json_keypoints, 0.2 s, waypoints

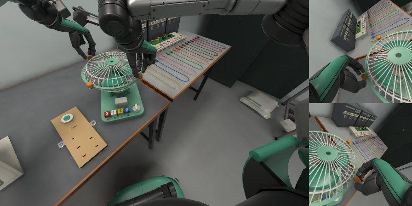R 495 -87 201, 0 0 -100, 79 -61 0, 19, tips 15 30 125, 24 64 126, 6 64 125, -10 40 66, -22 39 60. L 665 94 200, 0 0 -100, -79 62 0, 19, tips 15 -30 124, 24 -64 125, 6 -64 125, -10 -40 66, -22 -39 59. Base. Camera 154 -25 445, 59 -23 -77, -30 -95 5
{"right": {"points": [495.3, -87.2, 321.1, 479.6, -75.5, 201.1, 510.4, -99.4, 201.1], "thumb": [15.1, 30.0, 124.7], "index": [23.9, 64.1, 125.7], "middle": [6.0, 64.1, 125.4], "ring": [-9.8, 40.3, 66.0], "little": [-21.5, 39.1, 59.6]}, "left": {"points": [665.0, 93.3, 320.1, 649.1, 105.7, 200.2, 679.9, 81.4, 200.0], "thumb": [15.2, -29.8, 124.3], "index": [23.9, -64.0, 125.1], "middle": [6.1, -64.0, 125.1], "ring": [-9.7, -40.1, 65.6], "little": [-21.6, -39.0, 59.4]}, "base": [0.0, 0.0, 0.000]}

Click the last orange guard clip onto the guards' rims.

{"right": {"points": [495.7, -88.5, 318.1, 479.9, -76.7, 198.1, 510.8, -100.7, 198.1], "index": [23.9, 64.3, 125.8], "middle": [6.0, 63.5, 125.5], "ring": [-9.9, 40.4, 65.7], "little": [-21.1, 39.1, 59.2]}, "left": {"points": [665.9, 93.5, 317.2, 650.3, 105.6, 197.3, 680.5, 81.8, 197.1], "thumb": [15.2, -30.8, 124.3], "index": [23.9, -63.8, 125.0], "middle": [6.1, -64.0, 125.0], "ring": [-9.8, -40.2, 65.2], "little": [-21.3, -39.1, 59.1]}, "base": [0.1, 0.1, 0.000]}
